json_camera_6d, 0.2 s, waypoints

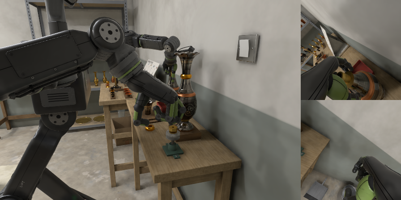R 20 63 435, 2 95 30, 100 -4 6, 26, tips 17 18 106, 16 76 108, 6 44 74, -10 40 66, -21 39 59. L 127 -117 1075, 2 95 30, -4 30 -95, 59, tips 15 -10 124, 24 -84 125, 7 -84 125, -10 -40 66, -21 -39 60. Base. Camera 429, -2 -96 -30
{"right": {"position": [0.020, 0.063, 0.435], "rotation": [-0.068, -0.297, 0.952, 0.997, -0.041, 0.059], "gripper": 0.026, "thumb": [0.017, 0.018, 0.106], "index": [0.016, 0.076, 0.108], "middle": [0.006, 0.044, 0.074], "ring": [-0.010, 0.040, 0.066], "little": [-0.021, 0.039, 0.059]}, "left": {"position": [0.127, -0.117, 1.075], "rotation": [0.999, -0.004, -0.041, -0.038, 0.297, -0.954], "gripper": 0.059, "thumb": [0.015, -0.010, 0.124], "index": [0.024, -0.084, 0.125], "middle": [0.007, -0.084, 0.125], "ring": [-0.010, -0.040, 0.066], "little": [-0.021, -0.039, 0.060]}, "base": [0.000, 0.000, 0.000]}

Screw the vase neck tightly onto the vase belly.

{"right": {"position": [0.020, 0.063, 0.434], "rotation": [-0.068, -0.297, 0.953, 0.997, -0.041, 0.058], "gripper": 0.026, "thumb": [0.016, 0.018, 0.106], "index": [0.016, 0.076, 0.108], "middle": [0.006, 0.044, 0.074], "ring": [-0.010, 0.040, 0.066], "little": [-0.021, 0.039, 0.059]}, "left": {"position": [0.127, -0.117, 1.075], "rotation": [0.999, -0.003, -0.041, -0.038, 0.297, -0.954], "gripper": 0.050, "thumb": [0.015, -0.019, 0.124], "index": [0.024, -0.075, 0.125], "middle": [0.007, -0.076, 0.125], "ring": [-0.010, -0.040, 0.066], "little": [-0.021, -0.039, 0.060]}, "base": [0.000, 0.000, 0.000]}
